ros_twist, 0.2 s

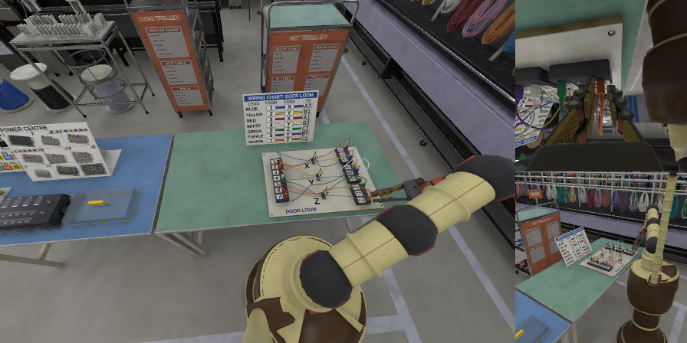R 287 -469 75, 23 81 -54, -96 27 0, 19. Base. Head -13 57. Camera 43 167 896, 53 -11 -84, -22 -98 0

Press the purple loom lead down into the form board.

twist: {linear: {x: -0.010, y: -0.055, z: 0.124}, angular: {x: 0.00, y: 0.00, z: 0.00}}
gripper: {position: 0.019}
cmd_vel: {linear: {x: 0.000, y: 0.000}, angular: {z: 0.00}}
head: {pan: 0.00, tilt: 0.00}
